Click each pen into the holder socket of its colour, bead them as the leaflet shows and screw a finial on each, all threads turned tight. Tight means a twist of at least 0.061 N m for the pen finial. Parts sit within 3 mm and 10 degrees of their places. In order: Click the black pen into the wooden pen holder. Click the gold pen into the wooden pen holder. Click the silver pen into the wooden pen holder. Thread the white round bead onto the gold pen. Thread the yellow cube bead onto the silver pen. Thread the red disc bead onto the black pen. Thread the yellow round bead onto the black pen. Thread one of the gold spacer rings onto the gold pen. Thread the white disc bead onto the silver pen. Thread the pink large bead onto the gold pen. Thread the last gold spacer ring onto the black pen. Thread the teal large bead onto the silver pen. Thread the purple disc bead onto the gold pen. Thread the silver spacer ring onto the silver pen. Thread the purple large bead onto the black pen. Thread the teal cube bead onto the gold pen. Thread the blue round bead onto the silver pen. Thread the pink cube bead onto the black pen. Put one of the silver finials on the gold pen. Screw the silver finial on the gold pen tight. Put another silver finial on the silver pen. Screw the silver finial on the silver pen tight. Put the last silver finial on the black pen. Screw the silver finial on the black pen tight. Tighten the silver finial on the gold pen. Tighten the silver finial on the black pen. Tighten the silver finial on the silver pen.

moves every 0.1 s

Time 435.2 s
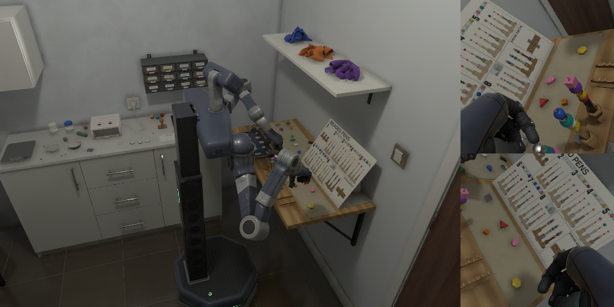C535 R573752549500600500569500573013t517527606i518566608m506543574r490540566l479539559e523756487 L556765628500600500408500540005t519468606i519440608m507456572r490460565l479459559e517710716

Lt500494498i500508498
Lt499494499i501507499
hold
Lt498495498i501505498
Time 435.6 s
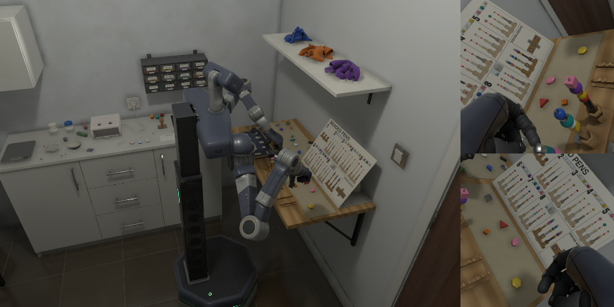C535 R573752549500600500569500573013t517527606i518566608m506543574r490540566l479539559e523756487 L556764628500600500408500540001t518465607i519443608m507456573r490460565l479459559e517710716

Lt498495498i502505498
Lt497495498
Li503506498
Lt497494498
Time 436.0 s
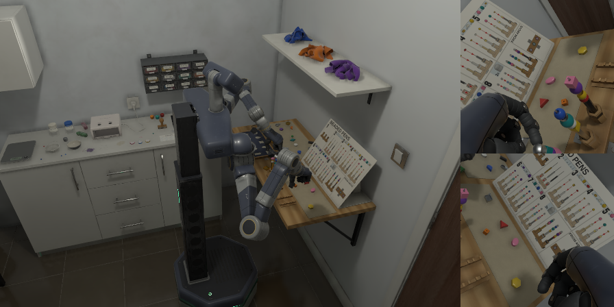C535 R573752549500600500569500573013t517527606i518566608m506543574r490540566l479539559e523756487 L556764628500600500408500540000t514465606i522444609m507456573r490460565l479459559e517710716

Li502507497
Lt498493498
Lt497498500i502502499
Lt496501500i502500500
